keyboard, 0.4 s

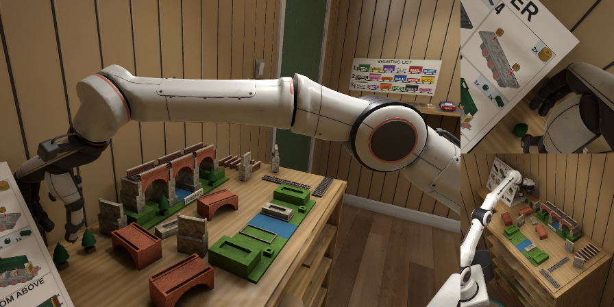R -325 320 483, -3 100 1, -95 -3 30, 46, tips 21 32 176, 34 100 178, 9 100 178, -14 57 94, -30 55 85. Base. Camera 417, 1 32 95, 100 -2 0

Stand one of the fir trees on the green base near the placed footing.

> f32 x8 thumb 1 4 0 index 0 -2 0 middle 0 -2 -1 ring 0 0 -1 little 0 1 -1
